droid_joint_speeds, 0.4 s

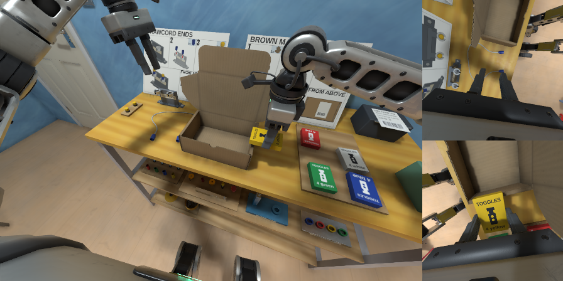R joints 87 28 -78 101 -90 101 -9, 423 -78 113, 0 0 -100, 99 -14 0, 55. L joints 94 44 -63 70 97 -114 -65, 506 275 238, -3 -24 -97, -99 12 0, 32. Torso joints 342. Base. Head 12 47. Camera 118 17 395, 67 14 -73, 21 -98 0

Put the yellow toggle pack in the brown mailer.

[0.08, -0.83, -0.08, -0.82, -0.08, -0.06, 0.01, 0.59, 0.00, 0.00, 0.00, 0.00, 0.00, 0.00, 0.00, 0.71, 0.000, 0.000, 0.000, 0.000, 0.00, 0.00]
